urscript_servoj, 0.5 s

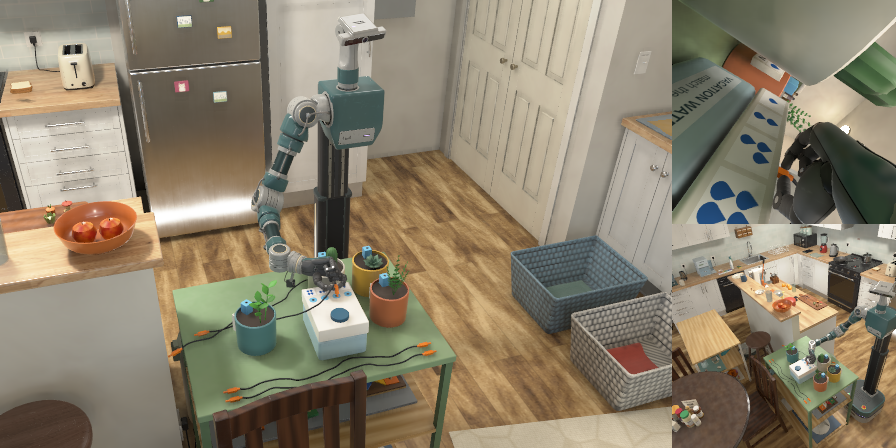R joints 12 28 -2 76 117 -52 -172, 634 -228 160, 98 17 -10, -16 98 10, 1, tips 16 35 107, 19 56 108, 6 46 62, -10 43 56, -22 42 50. Torso joints 846. Base. Camera 2091 -749 1374, -80 28 -54, 32 95 2
servoj([0.2140, 0.4956, -0.0323, 1.3322, 2.0386, -0.8998, -3.0011])
rq_move(252)
set_thumb([0.016, 0.035, 0.107])
set_index([0.019, 0.056, 0.108])
set_middle([0.006, 0.046, 0.062])
set_ring([-0.010, 0.043, 0.056])
set_little([-0.022, 0.042, 0.050])
set_torso([0.846])
set_base([0.000, 0.000, 0.0000])

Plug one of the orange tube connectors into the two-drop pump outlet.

servoj([0.2144, 0.4585, 0.0066, 1.3102, 1.9886, -0.9347, -3.0061])
rq_move(255)
set_thumb([0.022, 0.063, 0.085])
set_index([0.025, 0.029, 0.085])
set_little([-0.021, 0.042, 0.050])
set_torso([0.845])
set_base([0.000, 0.000, -0.0001])
